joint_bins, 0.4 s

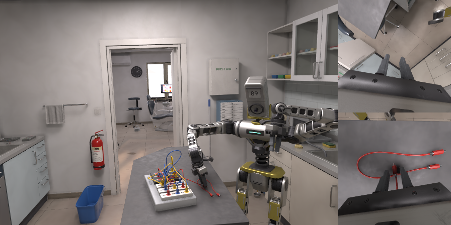R joints 92 30 -105 71 -68 84 67, 496 -158 32, -24 13 -96, 49 87 0, 29. L joints 137 51 -108 108 112 -92 -61, 418 221 289, 24 0 -97, -88 42 -22, 29. Torso joints 473. Base. Camera 1657 598 679, -75 -65 -15, -65 76 -4

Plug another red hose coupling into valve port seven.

125 127 128 126 127 126 125 68 128 128 128 128 128 128 128 67 128 128 128 128
